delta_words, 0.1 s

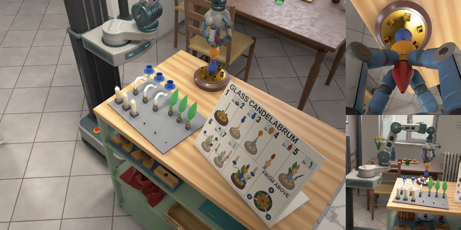R 179 823 1227, 0 100 0, -92 0 39, 23, tips 0 -22 156, 21 0 156, 0 20 156, -21 0 156. Base. Camera 1042, 0 72 69, 100 0 0

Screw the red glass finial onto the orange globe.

R right 1 down 2 tipaway 0 open 5t500498500i502500500m500502500r498500500 B500500500
